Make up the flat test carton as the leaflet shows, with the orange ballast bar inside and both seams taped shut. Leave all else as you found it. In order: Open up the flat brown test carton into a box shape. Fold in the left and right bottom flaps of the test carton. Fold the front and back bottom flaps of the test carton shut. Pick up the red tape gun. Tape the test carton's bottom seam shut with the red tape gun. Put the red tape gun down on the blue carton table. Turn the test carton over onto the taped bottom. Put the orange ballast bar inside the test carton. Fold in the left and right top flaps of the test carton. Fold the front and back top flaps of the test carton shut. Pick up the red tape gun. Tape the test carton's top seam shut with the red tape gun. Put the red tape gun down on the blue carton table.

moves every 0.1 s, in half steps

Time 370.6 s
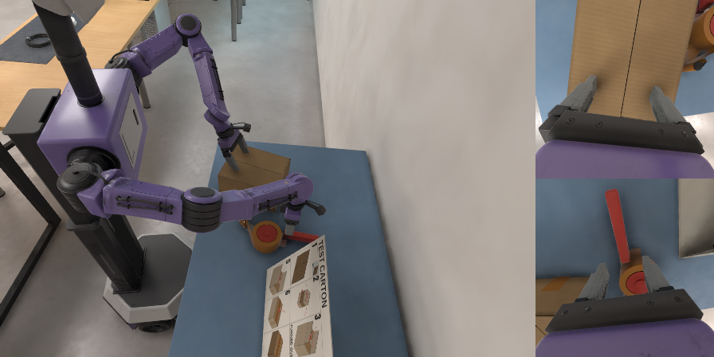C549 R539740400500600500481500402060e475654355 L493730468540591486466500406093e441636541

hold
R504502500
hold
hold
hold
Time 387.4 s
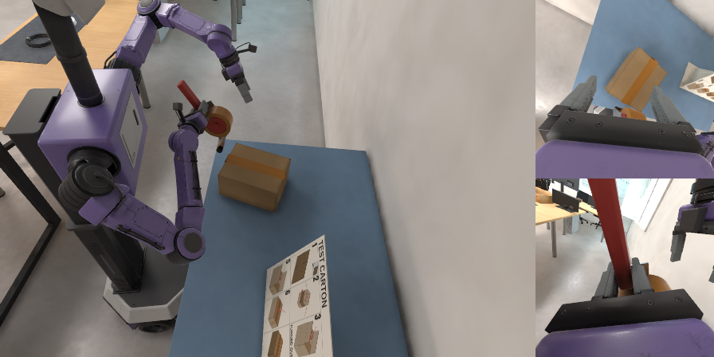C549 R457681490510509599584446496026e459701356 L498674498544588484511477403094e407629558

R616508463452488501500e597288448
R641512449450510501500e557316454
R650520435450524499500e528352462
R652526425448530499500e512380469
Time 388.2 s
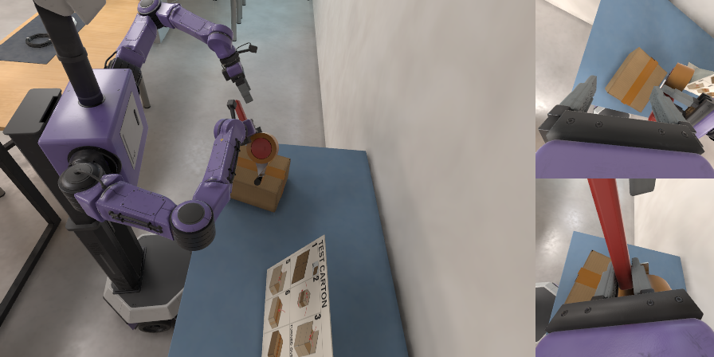C549 R501690468525561575588452509026e472653343 L498674498544588484511477403094e407629558

R594538362437520520500
R581534353437518526500
R567524344440516532500e490454493
R556514338444516535500
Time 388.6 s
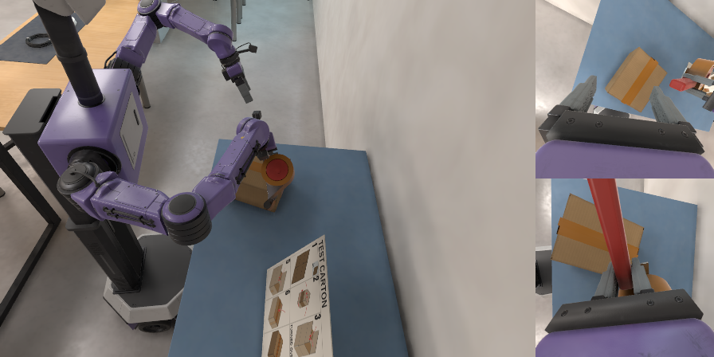C549 R517696440520588543595472513026e470644341 L498674498544588484511477403094e407629558

R546500337448518537500
R542486337454522537500
R542470339460530533500
R543456343464536526500
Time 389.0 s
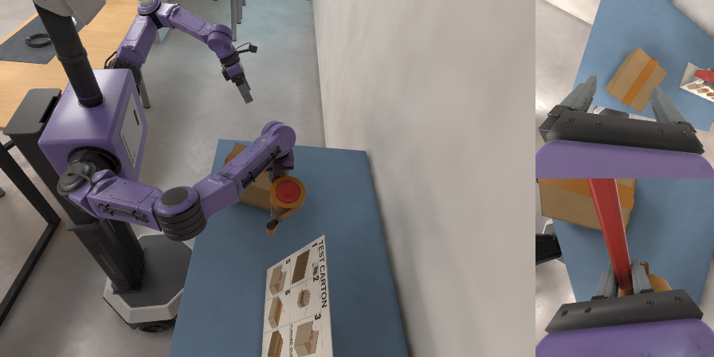C549 R525694413505598517600495503026e468637340 L498674498544588484511477403094e407629558

R545444347467542518500
R545440355469544510500
R534452396478534503500
R519472443486520501500
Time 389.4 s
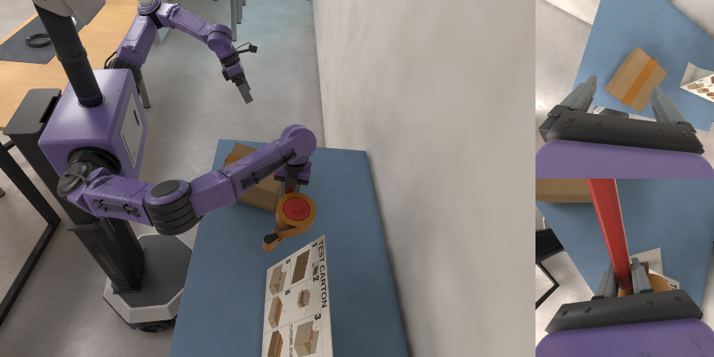C549 R532685392501600503598500481026e465630339 L498674498544588484511477403094e407629558

hold
R502498496
hold
hold
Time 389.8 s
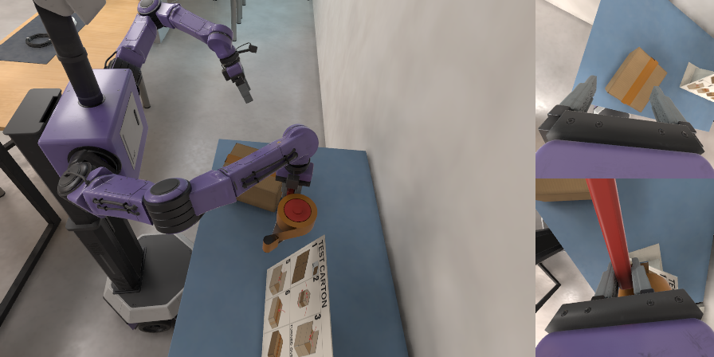C549 R533685391501600501598500479026e465629340 L498674498544588484511477403094e407629558

hold
R498496498496500500500
hold
R496496500
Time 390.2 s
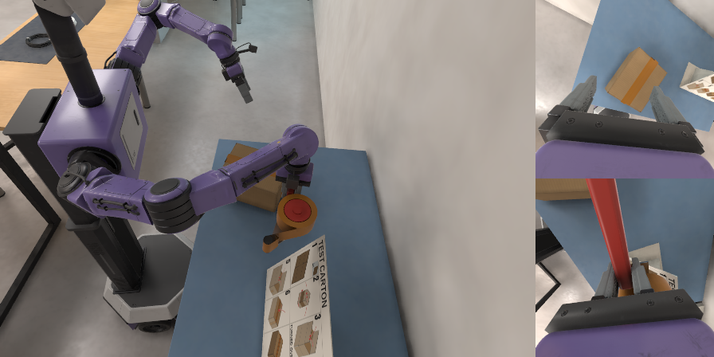C549 R533685390500600500598500479026e465629340 L498674498544588484511477403094e407629558

hold
hold
hold
hold
B506500505
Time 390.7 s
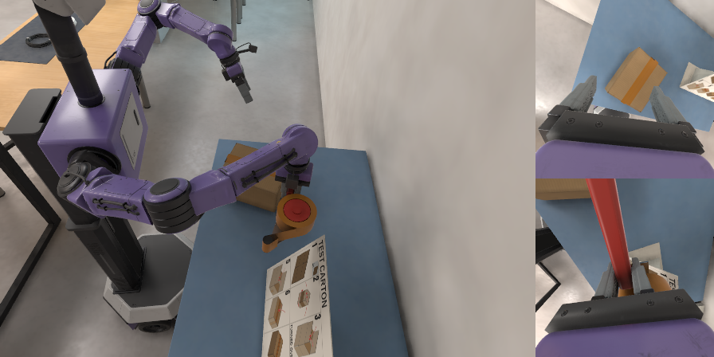C549 R532685390500600500598500480026e465629340 L498674498544588484511477403094e407629558

B518500515
B532501528
R510504505 L508506506 B544502539
R512504507 B554502547
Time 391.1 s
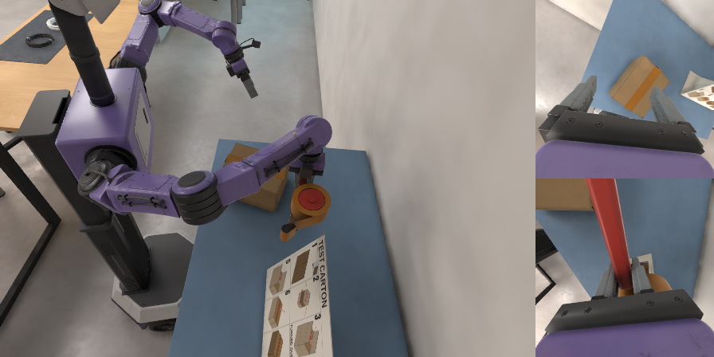C549 R542684399501600501599499485026e483629348 L502673505545588487516478404094e409629561

B560503551
B563503554
L496498502 B564503554
B561503551
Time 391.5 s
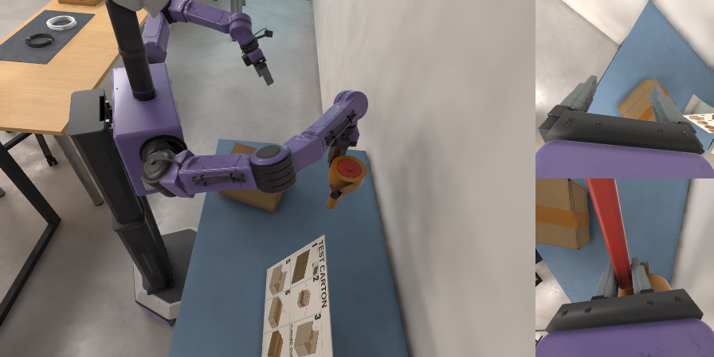C549 R571685430500600500600500500026e520629370 L515674528546588494530477407094e414629569

B554502547
B544502537
B532501527
L492494493 B518501516
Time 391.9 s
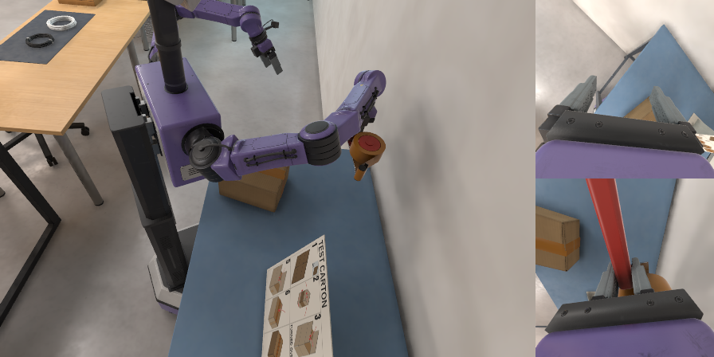C549 R592686461500600500599500514026e545629390 L523675551546589500543477413094e416629575

R491490491
R491492491 L493494490
hold
hold
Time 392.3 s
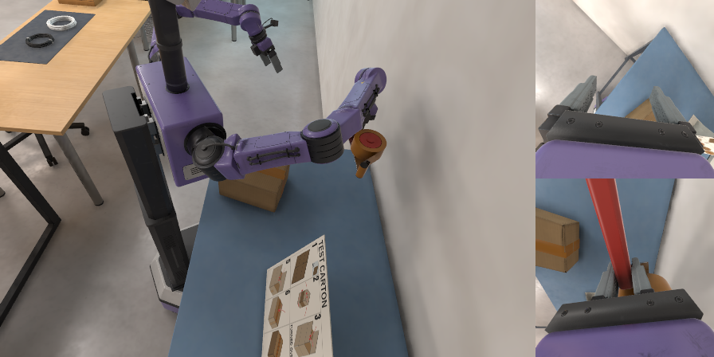C549 R592685461500600500599500514026e547629391 L523674550547588500543477413094e417629575

hold
hold
R498496500498500500500
hold
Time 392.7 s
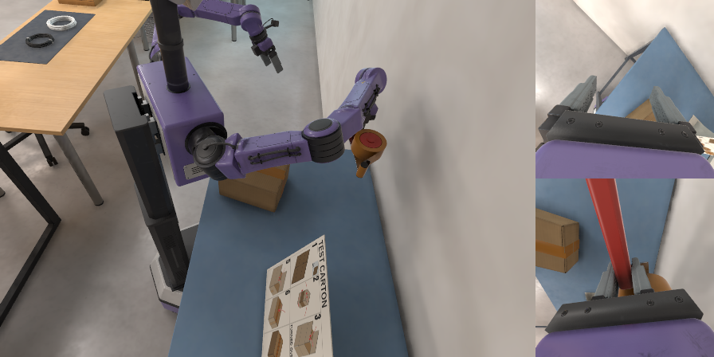C549 R593685462500600500599500514026e547629391 L523674551547588500543477413094e417629575

hold
hold
R500498500
hold
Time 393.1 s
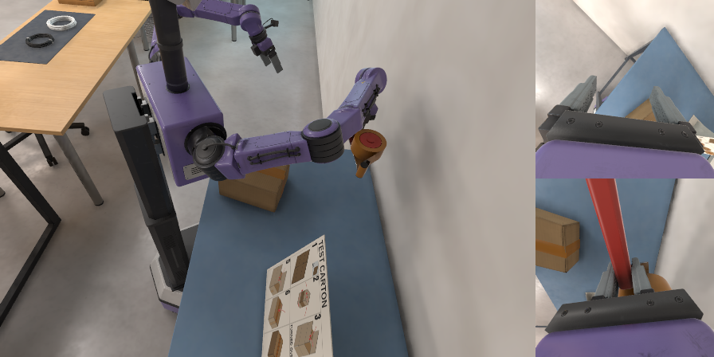C549 R592685462500600500599500514026e547629391 L523674551547588500543477413094e417629575

R500502500
R508538500
R516584499500500502500
R524622497
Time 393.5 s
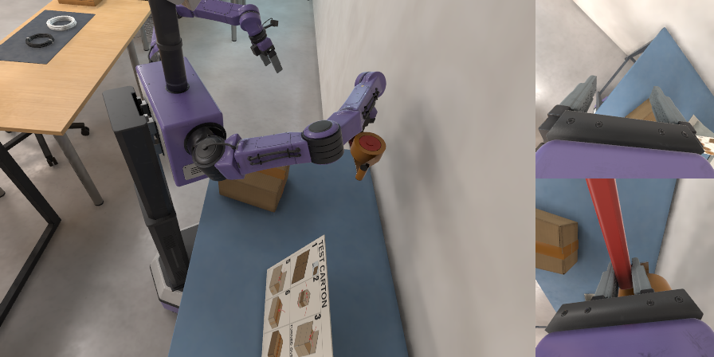C549 R593688462500600500599500515026e548632392 L523674551547588500543477413094e417629575

R524638497500502502500
R520640497498504500500
R510640497496506500500
R504640500
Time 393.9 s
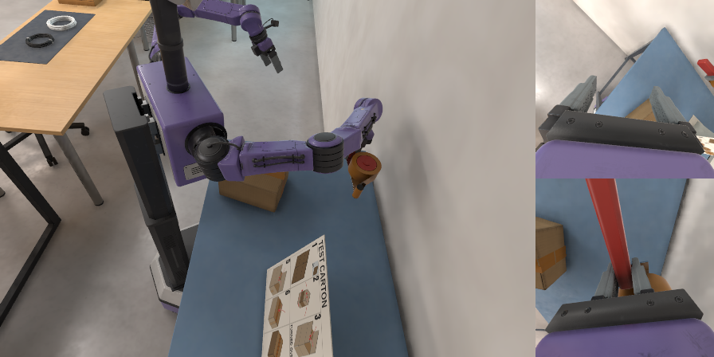C549 R597715461497600500599503513026e551643394 L523674551547588500543477413094e417629575

R498642504496502496500
R494640506496500494500
R492634506496496492500
R490620505496496494500
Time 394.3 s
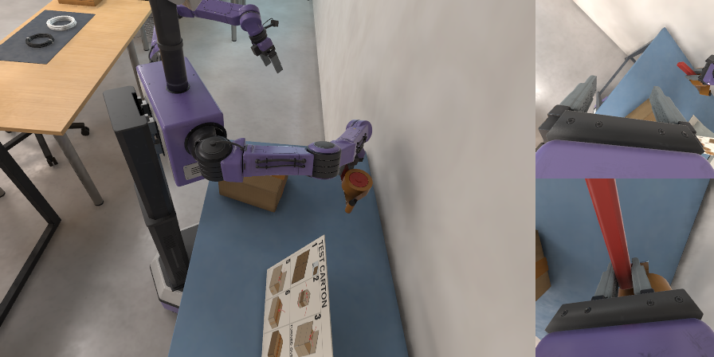C549 R597739462499600498599502513026e552655399 L523674551547588500543477413094e417629575

R492602502
R494582502
R498566502
R500554502
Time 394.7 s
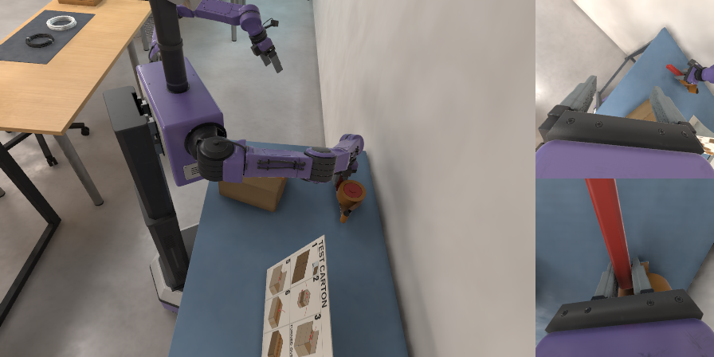C549 R596755462500600497599501514026e551664403 L523674551547588500543477413094e417629575

R500542500
R498526500
R500514498500500498530
R500506500
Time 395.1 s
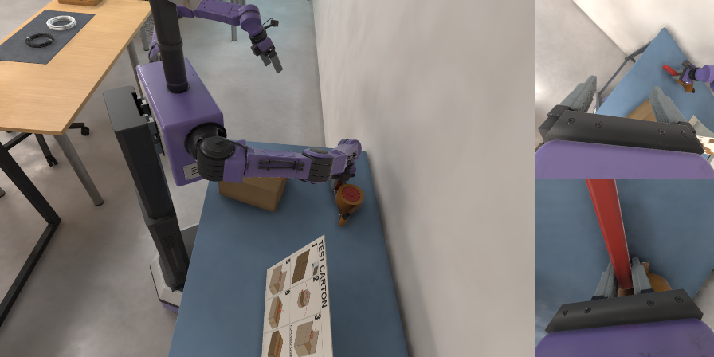C549 R596761463500600496599500514027e550667405 L523674551547588500543477413094e417629575

hold
hold
hold
hold
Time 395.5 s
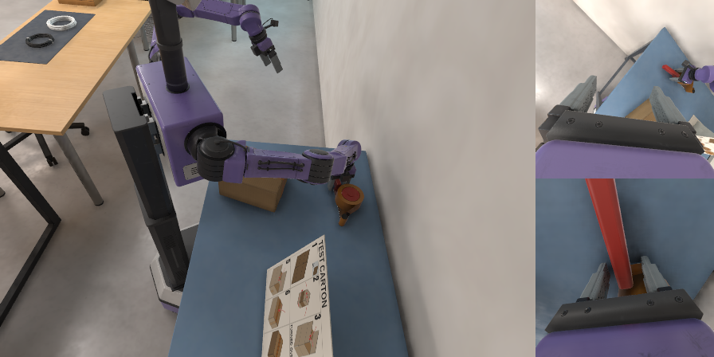C549 R596761462501600497599500514056e550667405 L523674551547588500543477413094e417629575

R498458500500500500508
R498416498500500500517
R498382498504500496500
R494376496505500490510
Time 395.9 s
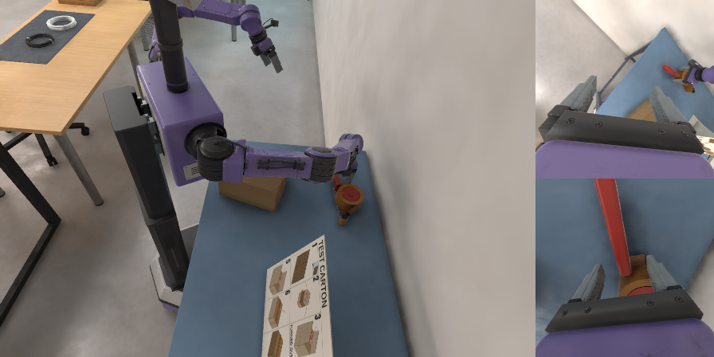C549 R596751462502600498599499514073e552661401 L523674551547588500543477413094e417629575

R494374496511500479500
R492374494516500471511
R490372495520500465500
R488380493520500465500e479450411
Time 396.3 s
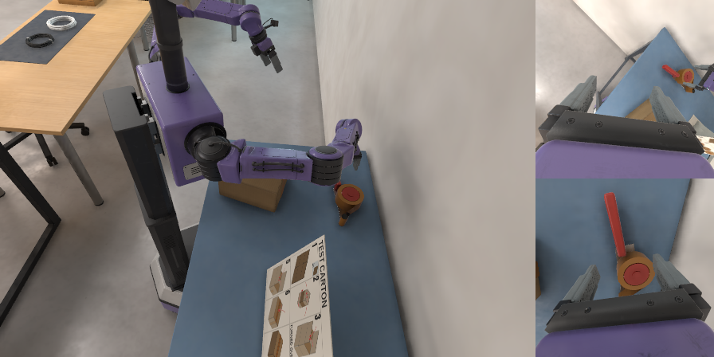C549 R595729462517598506598483513094e551648387 L523674551547588500543477413094e417629575

R490414495515500475500
hold
hold
hold
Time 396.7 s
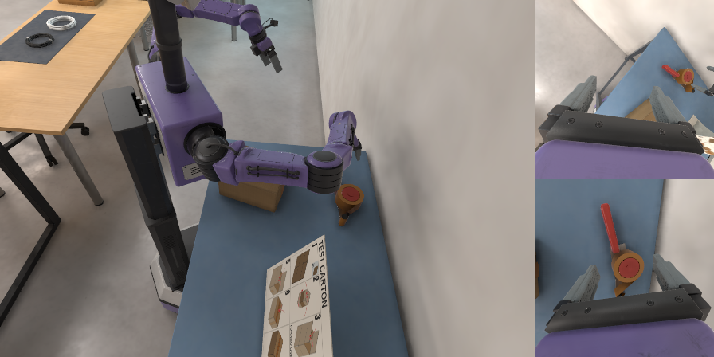C549 R593718461528595513595471512094e548644379 L523674551547588500543477413094e417629575

R500500502
hold
hold
hold
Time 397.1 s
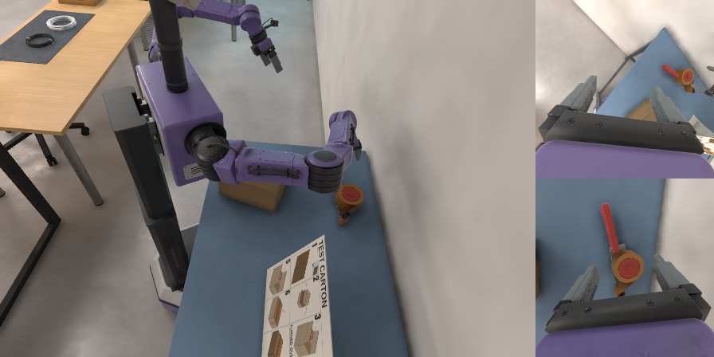C549 R593718461527595513595471512094e548644379 L523674551547588500543477413094e417629575

hold
hold
R500498500
hold
hold
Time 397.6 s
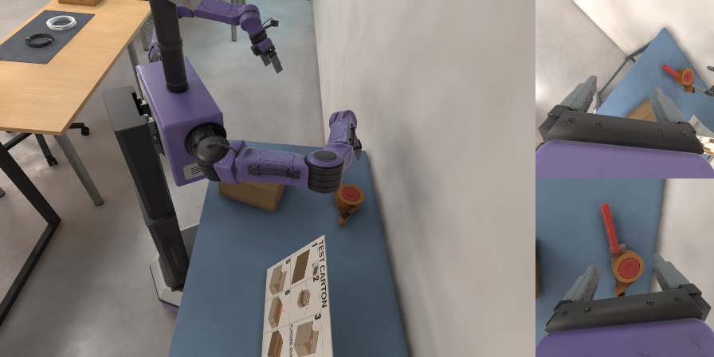C549 R593718461527595513595471512094e548644379 L523674551547588500543477413094e417629575

hold
hold
hold
hold
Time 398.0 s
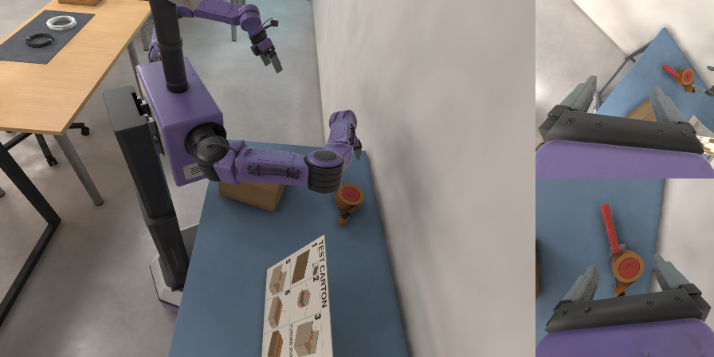C549 R593718461527595513595471512094e548644379 L523674551547588500543477413094e417629575

hold
hold
hold
hold
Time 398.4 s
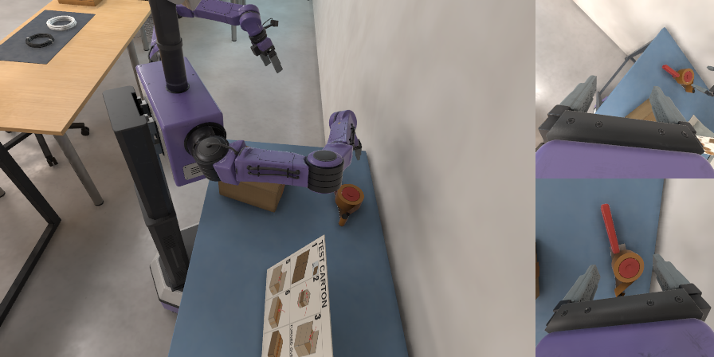C549 R593718461527595513595471512094e548644379 L523674551547588500543477413094e417629575

done
